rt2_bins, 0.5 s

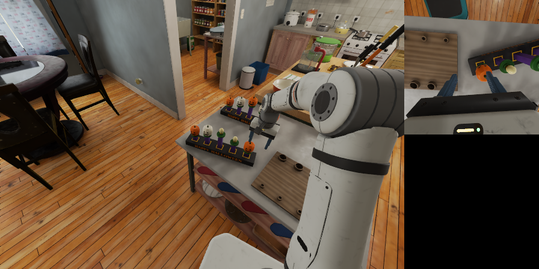R 566 184 188, 1 0 -100, 12 99 0, 68. Base. Camera -4 188 745, 63 33 -71, 46 -89 0

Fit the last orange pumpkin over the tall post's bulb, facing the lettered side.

0 123 34 116 127 128 170 97 128 128 128
